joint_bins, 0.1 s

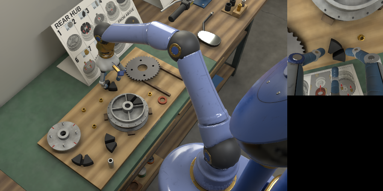R joints 26 45 32 77 -24 65 -39, 606 -68 66, 0 1 -100, 68 73 0, 53, tips 0 -35 147, 30 17 147, -30 17 146. Torso joints 467. Camera -63 538 1157, 37 -46 -80, -77 -63 0

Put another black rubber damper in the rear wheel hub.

129 130 131 129 125 126 130 99 128 128 128 128 128 128 128 128 128 128
